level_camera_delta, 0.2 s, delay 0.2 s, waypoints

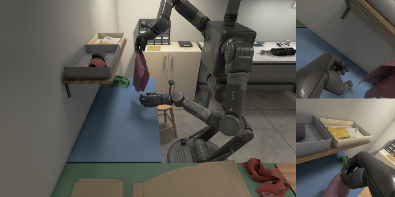R -58 372 1086, -29 95 -10, -59 -10 80, 0, tips 15 44 122, 21 57 125, 4 55 124, -12 52 122, -28 54 110. L -22 602 960, -51 26 82, 85 0 53, 24, tips 15 -27 124, 21 -66 125, 4 -66 125, -13 -67 121, -28 -69 109. Base. Camera 1538, 0 55 84, 100 0 0

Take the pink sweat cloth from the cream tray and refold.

R500500500500499500501t501507498i499493497m500500499r500501500l500501500 L493502516499501500499t500500500m500500500r500500500l500502500 B500500500
